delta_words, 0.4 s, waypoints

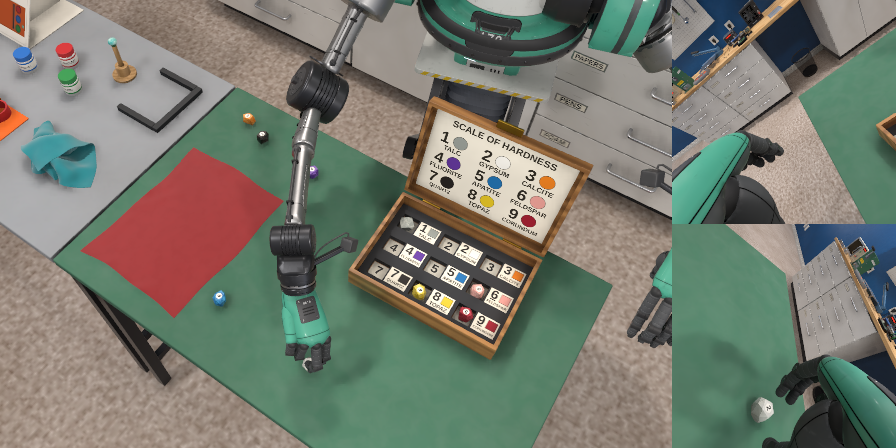R -52 1063 423, -19 98 -9, 40 0 -92, 44, tips 15 17 124, 24 76 125, 7 76 126, -10 40 66, -21 39 59. L 486 889 427, -1 100 -1, 49 1 87, 96, tips 15 12 123, 21 -106 124, 4 -106 125, -13 -107 122, -28 -104 102. Base. Camera 1122, 0 84 54, 100 0 0

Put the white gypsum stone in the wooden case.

R right 5 down 37 near 14 close 13t501506500i500495500m500495500r500501499l500500500 L down 1 B500500500
